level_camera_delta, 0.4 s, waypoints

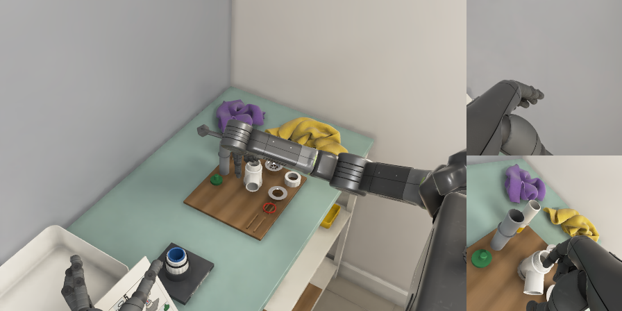R 47 1009 1090, 0 100 0, 37 0 93, 35, tips 15 13 124, 15 81 125, 6 44 74, -10 41 66, -21 39 60. L -161 621 453, 2 -17 98, 100 1 -2, 96, tips 15 12 123, 21 -106 124, 4 -106 125, -13 -107 122, -28 -104 102. Base. Camera 1142, 1 66 75, 100 -2 0

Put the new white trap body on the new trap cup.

R536496558500527499501t500500500i500500500m500500500r500500500l500500500 L500500501500500500500
